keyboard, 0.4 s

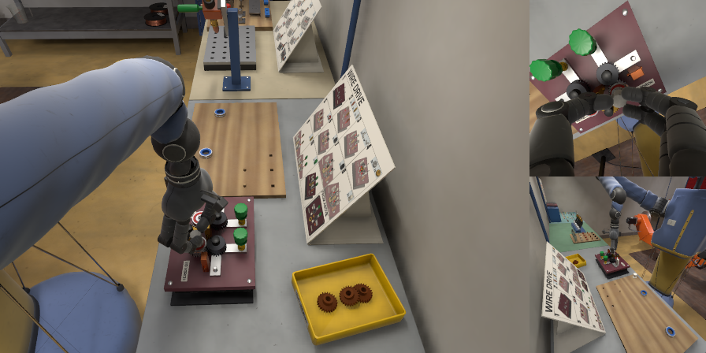R -141 624 445, 0 100 0, -53 0 -85, 12, tips 0 -18 158, 15 14 159, -15 19 161. Base. Camera 730, 0 71 71, 100 -1 0

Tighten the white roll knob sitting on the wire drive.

> r1 s1 e41 x12 thumb 0 -1 1
